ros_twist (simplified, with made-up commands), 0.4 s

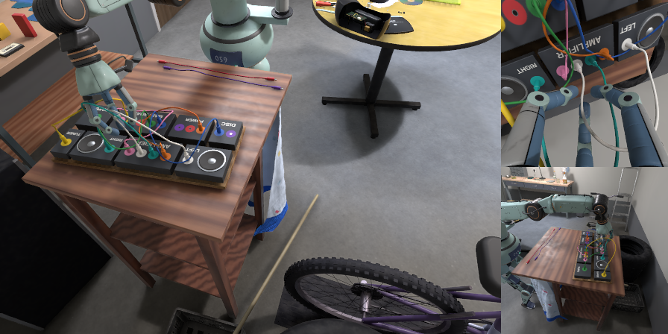R 733 -5 1008, 25 27 -93, 65 67 37, 22, tips 0 -19 147, 16 10 146, -16 9 147. Base. Camera 1146 456 1478, -60 -21 -77, -27 96 -5

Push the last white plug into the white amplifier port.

twist: {linear: {x: -0.040, y: 0.027, z: 0.018}, angular: {x: 0.00, y: 0.00, z: 0.00}}
gripper: {position: 0.022}
thumb: {thumb_x: 0.000, thumb_y: 0.000, thumb_z: 0.000}
index: {index_x: 0.000, index_y: 0.000, index_z: 0.000}
middle: {middle_x: 0.000, middle_y: 0.000, middle_z: 0.000}
cmd_vel: {linear: {x: 0.000, y: 0.000}, angular: {z: 0.000}}
